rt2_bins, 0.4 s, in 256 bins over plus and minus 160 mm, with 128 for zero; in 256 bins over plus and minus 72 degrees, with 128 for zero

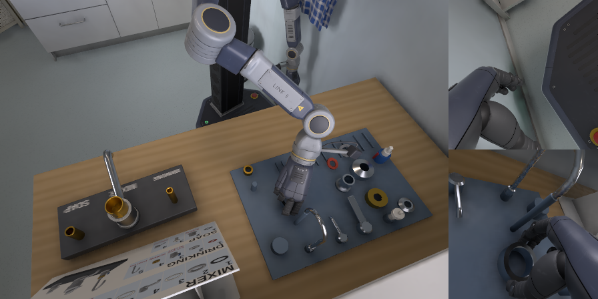R 653 -328 829, 0 0 -100, 57 -82 0, 53, tips 15 14 124, 24 81 126, 6 82 125, -10 41 64, -21 39 58. L 82 240 435, -49 0 -87, -87 0 49, 96, tips 15 12 123, 21 -106 124, 4 -106 125, -13 -107 122, -28 -104 102. Base. Camera 745 -612 1505, -42 28 -86, 57 82 0

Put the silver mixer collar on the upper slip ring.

0 128 128 134 128 128 128 156 129 132 126 127 123 127 128 124 126 128 128 125 128 129 126 128 128 128 128 128 128 0 128 128 128 128 128 128 128 128 128 128 128 128 128 128 128 128 128 128
